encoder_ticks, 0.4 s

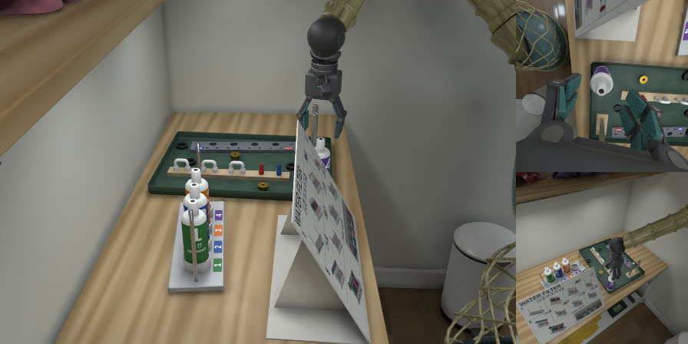R joints 142 38 35 120 -60 -60 -16, 627 -204 1001, 0 0 -100, 94 -34 0, 76. Torso joints 596. Base. Camera 815 1047 1557, -2 -88 -48, -100 2 0
3668,2480,2443,3413,1364,1366,1863,76,596,0,0,2048

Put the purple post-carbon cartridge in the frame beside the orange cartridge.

3665,2480,2440,3413,1360,1372,1864,76,596,0,0,2048
